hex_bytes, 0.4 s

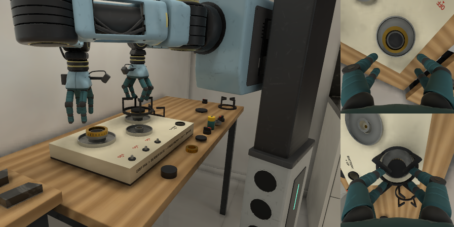R -126 208 947, 0 100 -1, -88 0 47, 46, tips 18 -31 130, 19 31 131, -19 31 131, -19 -31 131. L -269 215 707, 0 100 0, 12 0 -99, 80, tips 18 48 131, 19 -48 131, -19 -48 131, -19 48 131. Base. Camera 361, 1 28 96, 100 -3 0

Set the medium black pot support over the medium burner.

80E7FF944800800800B95800800800800800800800800800800800800800800800800800800492800800800800800800800800800800800800800800800
